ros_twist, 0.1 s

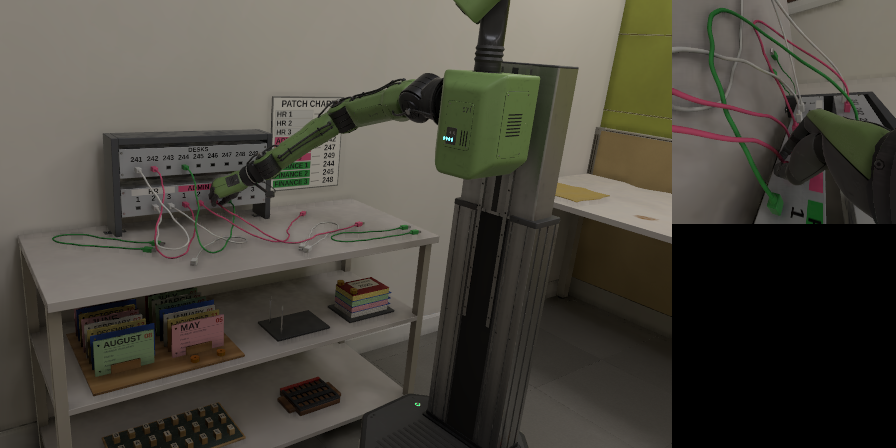R 346 -753 838, -7 -73 -68, 100 -10 1, 0, tips 16 37 124, 16 58 126, 6 44 69, -10 41 62. Base. Camera 1208 857 1352, -62 -73 -30, -77 63 7

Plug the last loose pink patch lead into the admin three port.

twist: {linear: {x: 0.009, y: 0.005, z: 0.002}, angular: {x: 0.00, y: 0.00, z: 0.00}}
gripper: {position: 0.015}
thumb: {thumb_x: 0.000, thumb_y: 0.000, thumb_z: 0.000}
index: {index_x: 0.000, index_y: 0.000, index_z: 0.000}
middle: {middle_x: 0.000, middle_y: 0.000, middle_z: 0.000}
ring: {ring_x: 0.000, ring_y: -0.001, ring_z: 0.011}
cmd_vel: {linear: {x: 0.000, y: 0.000}, angular: {z: 0.00}}
